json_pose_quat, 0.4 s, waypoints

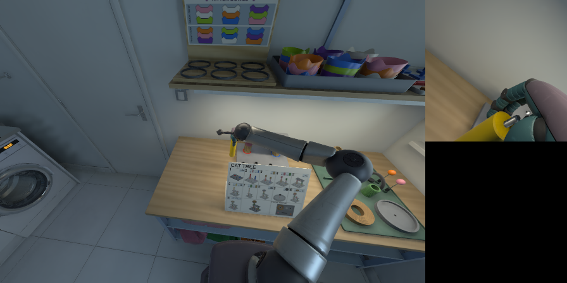R 652 106 275, 13 1 -99, 99 5 13, 28, tips 15 24 124, 24 67 125, 6 68 125, -10 43 56, -22 42 51. Base. Camera 25 162 861, 72 8 -69, 11 -99 0
{"arm": {"position": [0.652, 0.106, 0.275], "rotation": [0.043, 0.688, 0.723, 0.048], "gripper": 0.028, "thumb": [0.015, 0.024, 0.124], "index": [0.024, 0.067, 0.125], "middle": [0.006, 0.068, 0.125], "ring": [-0.010, 0.043, 0.056], "little": [-0.022, 0.042, 0.051]}, "base": [0.000, 0.000, 0.000]}

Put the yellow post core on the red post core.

{"arm": {"position": [0.803, 0.063, 0.332], "rotation": [0.042, 0.694, 0.717, 0.045], "gripper": 0.013, "thumb": [0.017, 0.050, 0.116], "index": [0.022, 0.056, 0.122], "middle": [0.006, 0.055, 0.120], "ring": [-0.011, 0.042, 0.056], "little": [-0.021, 0.042, 0.051]}}
